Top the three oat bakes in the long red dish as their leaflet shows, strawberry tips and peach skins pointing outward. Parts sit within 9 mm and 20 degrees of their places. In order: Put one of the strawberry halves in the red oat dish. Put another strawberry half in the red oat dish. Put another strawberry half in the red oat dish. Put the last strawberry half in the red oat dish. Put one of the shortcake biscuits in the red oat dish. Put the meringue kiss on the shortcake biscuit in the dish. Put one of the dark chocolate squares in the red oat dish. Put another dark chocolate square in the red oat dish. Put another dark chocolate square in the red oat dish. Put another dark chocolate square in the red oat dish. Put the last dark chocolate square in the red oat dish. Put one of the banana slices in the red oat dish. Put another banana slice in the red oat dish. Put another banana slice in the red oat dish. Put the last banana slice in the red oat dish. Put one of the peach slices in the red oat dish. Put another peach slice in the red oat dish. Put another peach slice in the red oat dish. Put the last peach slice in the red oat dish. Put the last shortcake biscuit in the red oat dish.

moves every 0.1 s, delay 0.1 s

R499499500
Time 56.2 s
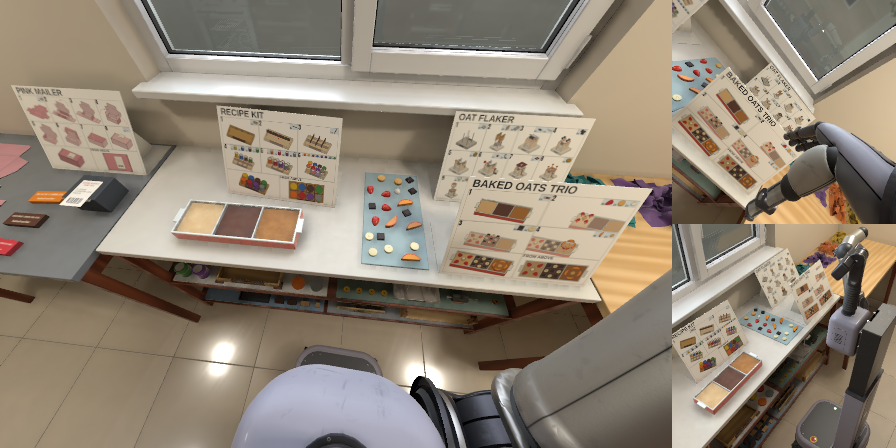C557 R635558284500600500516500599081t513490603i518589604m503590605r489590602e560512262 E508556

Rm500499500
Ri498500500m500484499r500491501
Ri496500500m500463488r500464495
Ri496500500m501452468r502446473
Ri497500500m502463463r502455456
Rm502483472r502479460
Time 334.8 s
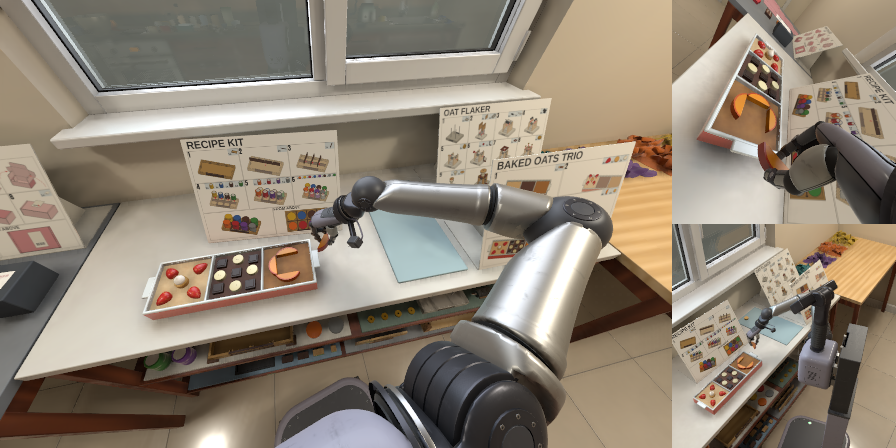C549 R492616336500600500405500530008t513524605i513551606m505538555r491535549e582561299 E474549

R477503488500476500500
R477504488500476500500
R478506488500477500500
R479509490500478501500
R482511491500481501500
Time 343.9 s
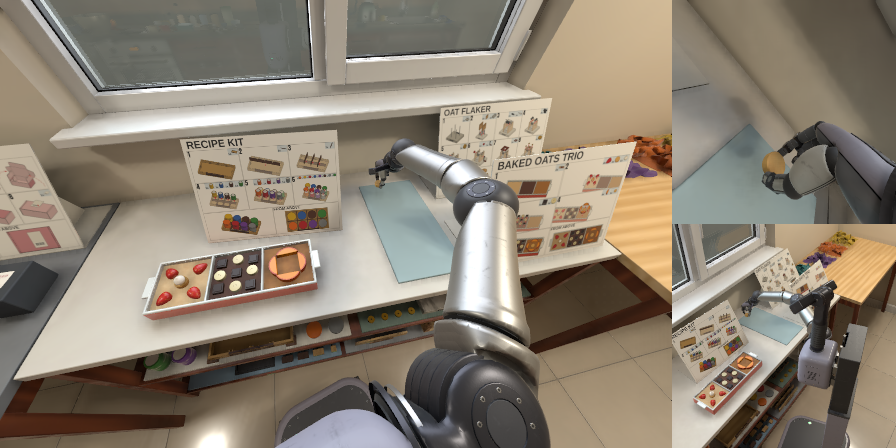C549 R540624406500600500482500598014t513520604i513558605m506537557r491534552e561564314 E474549

R481478443500488500500
R477484441499487500500t501507499r500501498
R474490441499487500500
R472495441499487500500e529513476
R469498442499487500500
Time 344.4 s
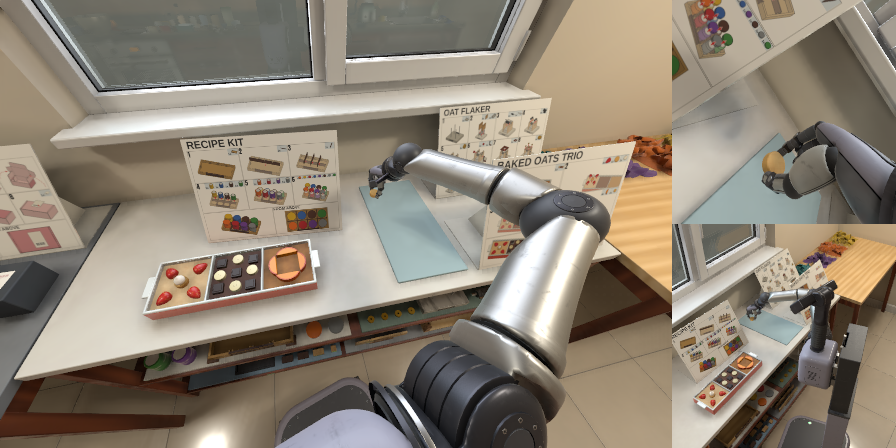C549 R531616382501600501464500593014t513520604i513558605m506537555r491534549e580559300 E474549

R466499444499487500500m500501499r500501499
R462499447499487500500
R460500449499487500500
R457500451499487500500
R455500454499487500500
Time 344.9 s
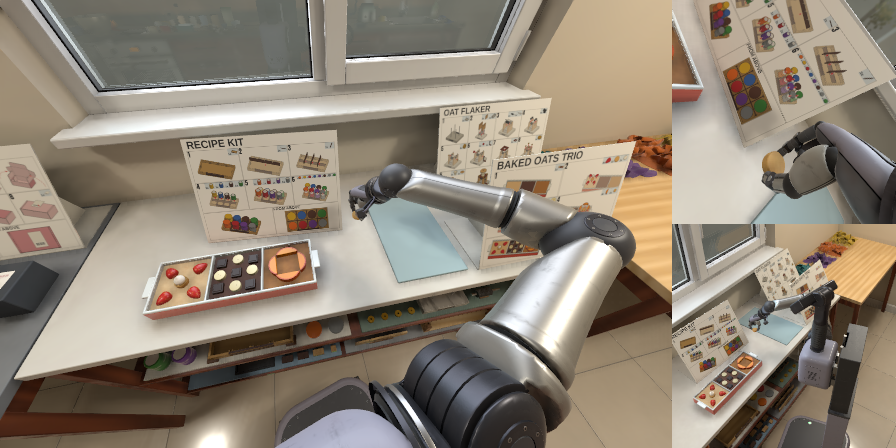C549 R515616359501600500447500585015t513520604i513558605m506538554r491535548e587563294 E474549

R452500456500487500500
R450500459500487500500
R448500462500487500500e473480520
R447500465499487500500
R445502467499487500500
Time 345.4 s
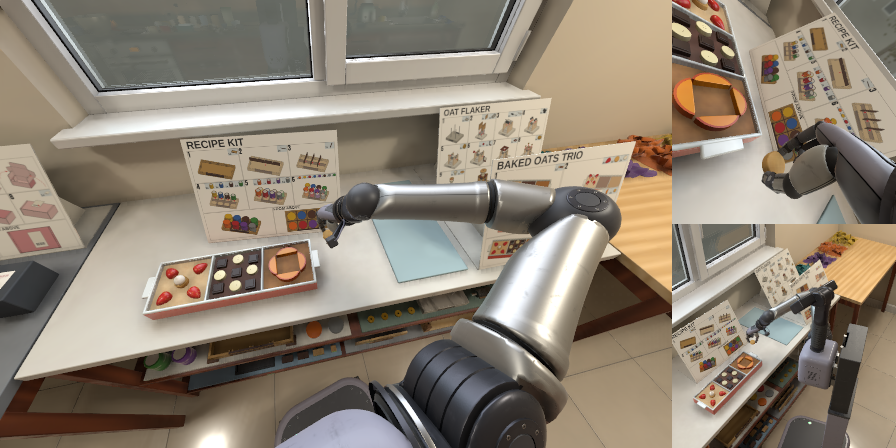C549 R493616341501600501431500573015t513520604i513558605m506538554r491535548e580556300 E474549

R444504469499488501500
R448509474500489501500
R456513480500490501500
R469516486500492501500
R480516491500495501500
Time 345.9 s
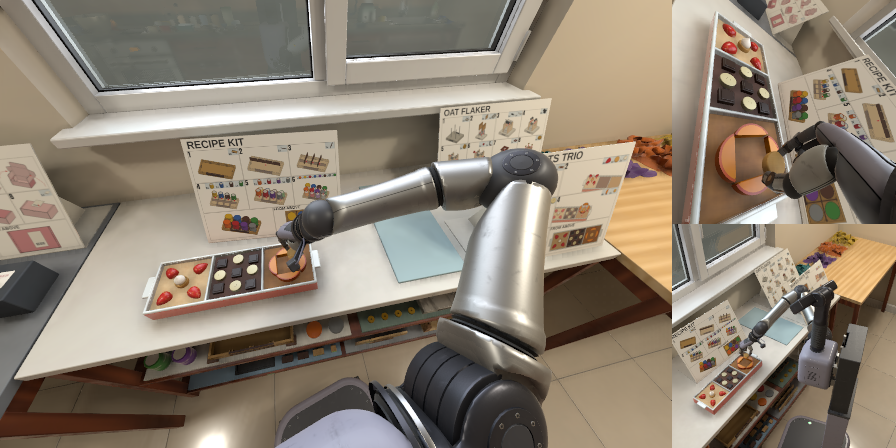C549 R471620330501600500420501560015t513520604i513558605m506538554r491535548e561548310 E474549

R490511496500497500500
R496505498
R499501499
hold
hold
R500505499500500501500
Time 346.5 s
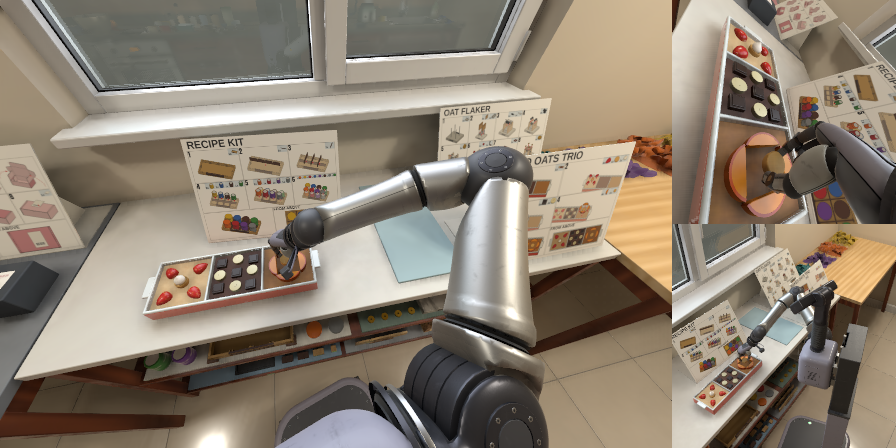C549 R468624328501600500418501557015t513520604i513558605m506538554r491535548e556549312 E474549

R500510499
R500514499
R500513499
R500509499
hold
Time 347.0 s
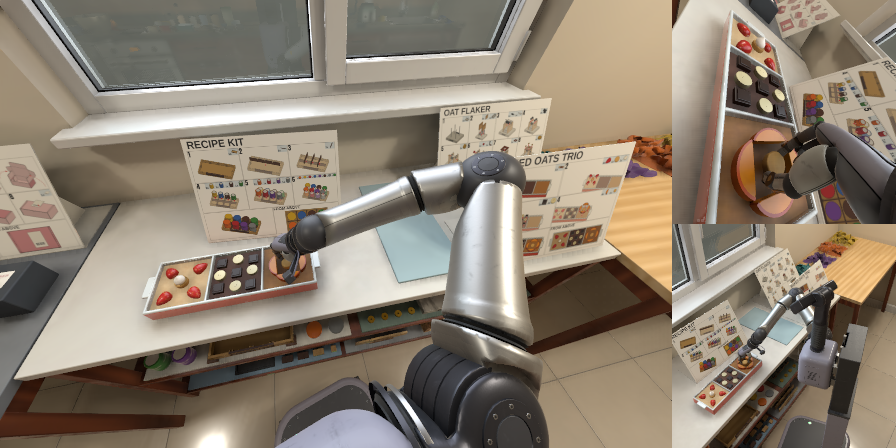C549 R468628328500600500418500557015t513520604i513558605m506538554r491535548e555551313 E474549

hold
R499500499
hold
Rt501505499i500494499
R499499499t500502500i500498500
